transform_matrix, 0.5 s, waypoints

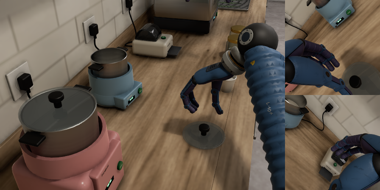R 726 -86 302, 0 0 -100, 100 0 0, 116, tips 15 -27 139, 23 111 142, 6 111 142, -11 111 137. L 647 281 109, 0 0 -100, -100 0 0, 52, tips 15 -7 144, 23 -73 142, 6 -75 142, -10 -77 137. Camera 561 983 606, 31 -78 -55, -94 -35 -4
right matrix: 0.001 1.000 -0.003 0.726 1.000 -0.001 -0.002 -0.086 -0.002 -0.003 -1.000 0.302; gripper: 0.116; thumb: 0.015 -0.027 0.139; index: 0.023 0.111 0.142; middle: 0.006 0.111 0.142; ring: -0.011 0.111 0.137
left matrix: 0.001 -1.000 -0.002 0.647 -1.000 -0.001 0.001 0.281 -0.001 0.002 -1.000 0.109; gripper: 0.052; thumb: 0.015 -0.007 0.144; index: 0.023 -0.073 0.142; middle: 0.006 -0.075 0.142; ring: -0.010 -0.077 0.137

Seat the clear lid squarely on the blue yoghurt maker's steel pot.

right matrix: 0.001 1.000 -0.002 0.725 1.000 -0.001 -0.001 -0.086 -0.001 -0.002 -1.000 0.303
left matrix: 0.000 -1.000 -0.002 0.646 -1.000 0.000 -0.001 0.277 0.001 0.002 -1.000 0.105; gripper: 0.055; thumb: 0.015 -0.006 0.144; index: 0.023 -0.076 0.143; middle: 0.006 -0.076 0.143
